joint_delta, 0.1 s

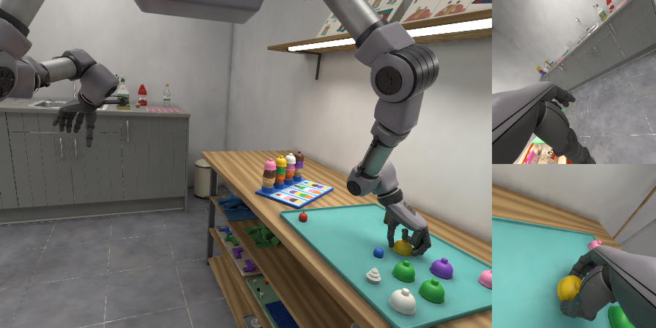R joints -44 29 75 1 -58 145, -41 -589 803, 0 0 -100, -64 -77 0, 41, tips 15 17 124, 23 74 125, 5 73 125, -11 40 61, -27 38 56. L joints -30 23 132 157 76 -125, 312 333 1008, 9 21 -97, -76 -61 -21, 96, tips 15 12 123, 26 -105 124, 5 -106 125, -16 -106 122, -40 -102 103. Torso joints 662. Base. Camera -678 14 1211, 94 -20 -27, -19 -98 8

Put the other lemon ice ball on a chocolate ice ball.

R471522559516467510485t500505500i500496499m500497499r500500500l500501498 L500499500500500499500 B500500500
